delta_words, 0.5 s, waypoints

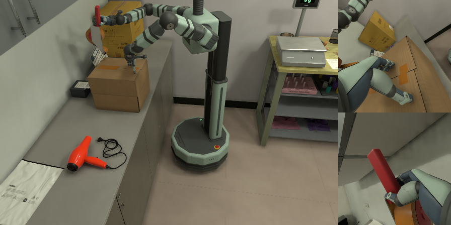R -470 582 1572, -14 4 -99, -90 -42 11, 15, tips 12 22 104, 17 52 105, 3 49 105, -11 46 102. L -265 832 1440, -1 100 3, 24 3 -97, 81, tips 13 9 102, 18 -89 104, 3 -90 105, -11 -90 102. Base. Camera 1895, -3 64 76, 100 4 0

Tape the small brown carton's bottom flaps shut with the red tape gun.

R left 50 down 10 near 77 tipnear 1 cw 2 tipleft 4 close 15t503546471i499471485m502481489r501494497 L down 7 near 2 tipaway 1t500498500i500500500m500501501r500500500 B500500500
